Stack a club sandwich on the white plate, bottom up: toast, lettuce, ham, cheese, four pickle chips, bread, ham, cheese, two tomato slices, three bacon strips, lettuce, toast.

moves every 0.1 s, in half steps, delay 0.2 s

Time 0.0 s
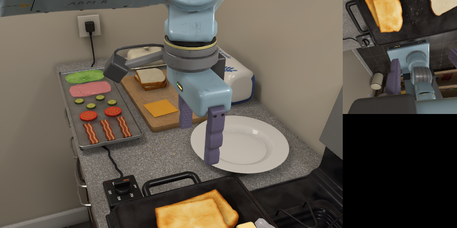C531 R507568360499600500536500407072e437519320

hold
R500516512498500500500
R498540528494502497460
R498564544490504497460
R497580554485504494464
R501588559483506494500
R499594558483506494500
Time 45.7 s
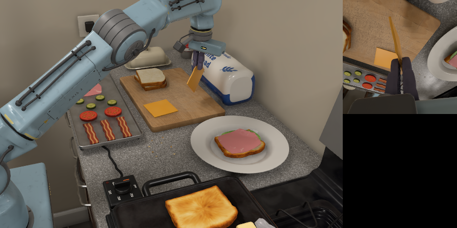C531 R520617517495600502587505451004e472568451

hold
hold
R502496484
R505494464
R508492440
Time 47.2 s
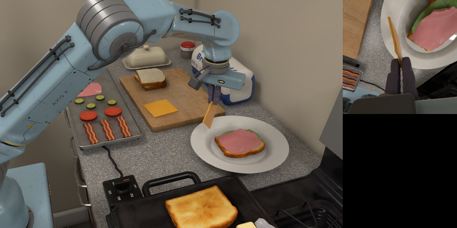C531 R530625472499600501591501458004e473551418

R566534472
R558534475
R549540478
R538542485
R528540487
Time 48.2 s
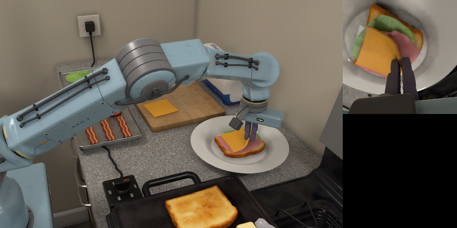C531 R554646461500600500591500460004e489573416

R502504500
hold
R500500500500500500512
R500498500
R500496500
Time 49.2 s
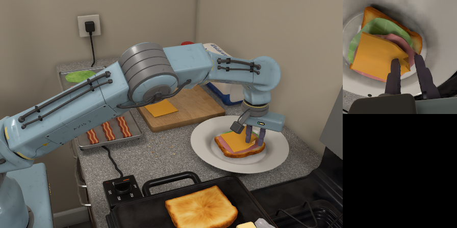C531 R555647461500600500591500460022e490574416

R483458508
R465456518
R442458531500502500500
R422466540
R410472545500502500500
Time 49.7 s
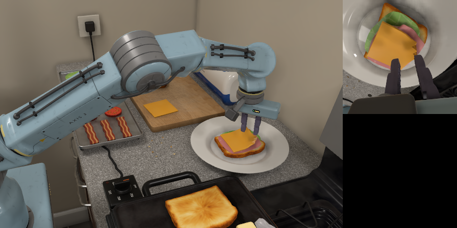C531 R547637465500600500591500459022e484565417

R405480548500502500521
R405486550
R407490549500502502500e464464512
R407492549500504502500e466468512
R407494549500504500500
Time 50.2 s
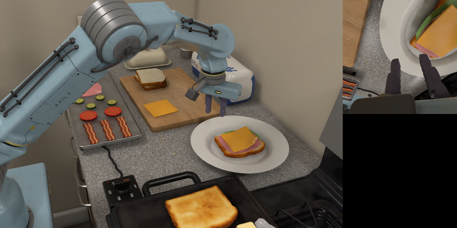C531 R525632476500600500590500457036e475553419

R407496551
R405500548500502500500
R407502547
R405502548500502502500
R405506550502504502500
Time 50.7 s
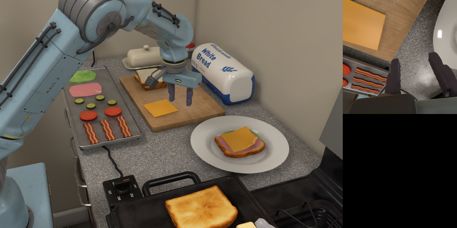C531 R500631489500600499589499455043e465545424

R405508550
R407510549500502500500
R409512547500502500500
R407516547500502500500e477502537
R407520547500502500500
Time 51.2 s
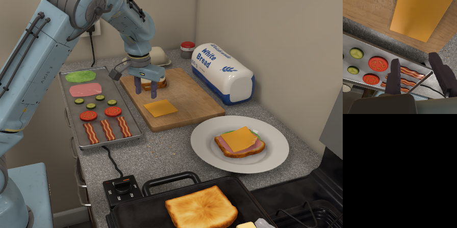C531 R474633503500600500588500452043e455541433

R412528545500502500500
R418536542500502502500
R442540531
R467538518
R485524508
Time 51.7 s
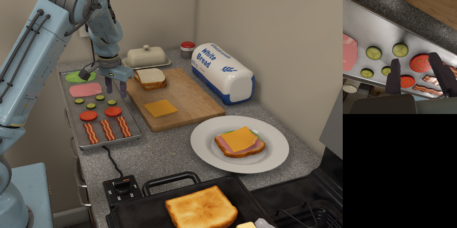C531 R450641515500600499587500450043e449545448

hold
R500500500
hold
R500502500
R500510498
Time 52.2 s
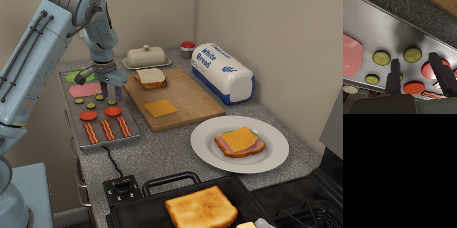C531 R448644516500600500587500451043e449546450

R500520498
R500520498
R500514498
R506508497
R511504495
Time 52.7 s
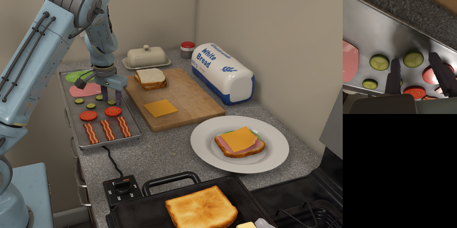C531 R448648516500600500587500451043e449547451

R511502495
hold
hold
R500502500502500500485
hold
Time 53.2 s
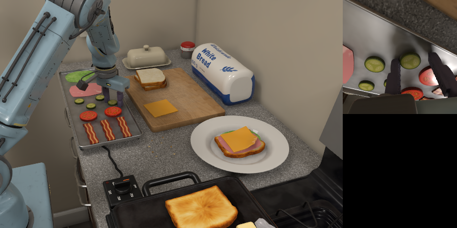C531 R449648515500600499587500450043e450547451

R500502500500500500500
hold
R500500500
R502486500
R504472499
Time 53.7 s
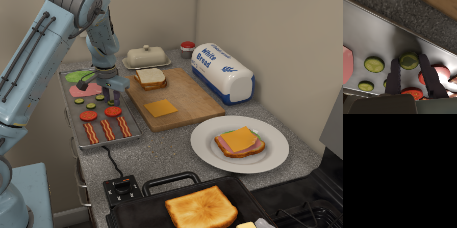C531 R450648515500600500587500450028e450547451

R511462493
R515464492
R511478493
hold
hold
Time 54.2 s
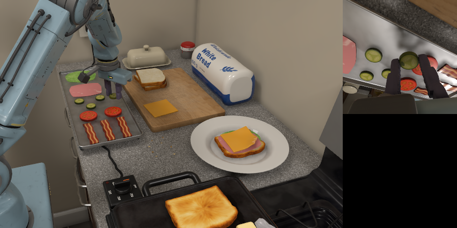C531 R452641513500600500587500450028e449544446

R528488489500498500500
R556478475500494500500
R581476462500488500500e532496456
R594480458500482500500e538502452
R603486455500480500500e540506455
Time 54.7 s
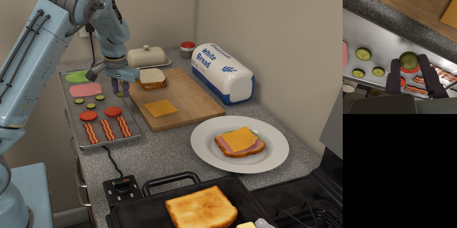C531 R462637509500600500589500455028e452543440

R603490455500478498500e540508459
R603492455500478498500
R601494452500480500500
R603498453500480500500
R603500453498478498500
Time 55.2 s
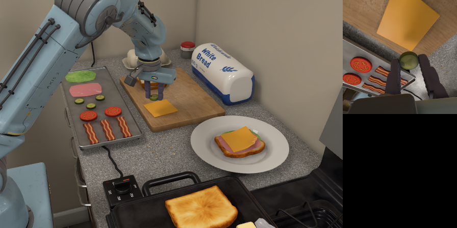C531 R487634498500600500596500471028e461544431

R603502455498478498500
R601502454500480500500
R601506452500480500500
R601508452500480500500
R603512453500480500500
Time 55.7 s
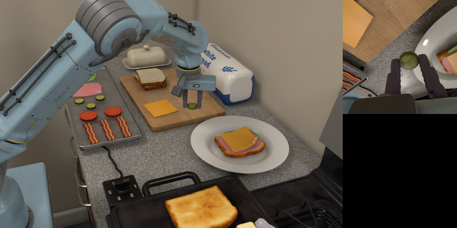C531 R517635484500600500600500493028e474553422

R599516454500480498500e545552482
R590522459500482498500
R581528462500486500500
R560534473
R537534483
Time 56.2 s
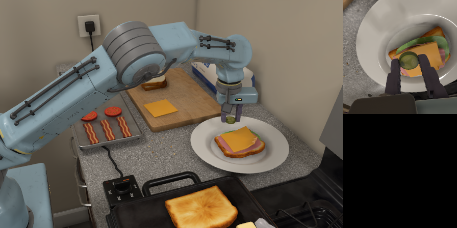C531 R543640472499600500600501510028e486567418

R515526492
R500516498500500498507
R494506501
R494500499
hold
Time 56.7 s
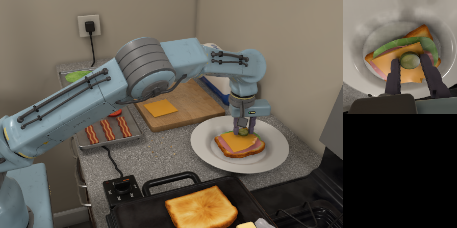C531 R547646470500600500599500511035e488572418

R498500500
hold
hold
R500488500
R498476502
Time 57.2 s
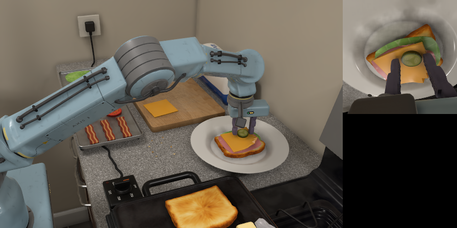C531 R546646469500600500599500511035e488571417

R483462506500502500500
R464456514500504500500
R437458522500510500500
R415464531500518502500
R403472536500522502500e458444501
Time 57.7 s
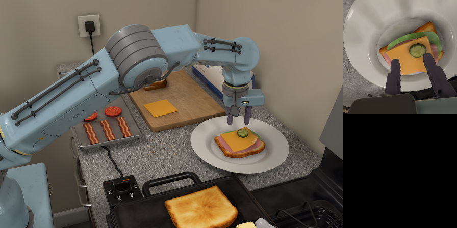C531 R541637471501600500600499508035e485565417

R401480536500520500508e457450503
R401486536500520500500
R398490537500522500500
R398492537500522502500
R399494535500520502500
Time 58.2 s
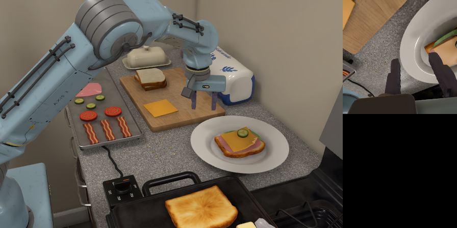C531 R512631482501600500599499486043e470549419

R401496536500520500500
R401500536500520500500
R401502536500522502500
R401504536500522502500
R401506536502520500500e464484526
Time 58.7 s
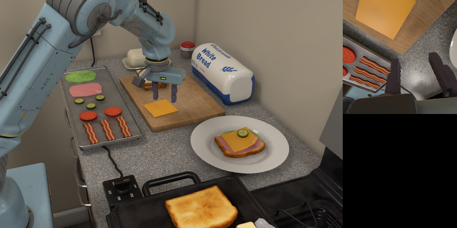C531 R485630492500600500594500467043e458540425

R399506535502520500500e466488526
R399510535500522502500
R400512538500522502500
R401516536500520500500
R401520534500520500500
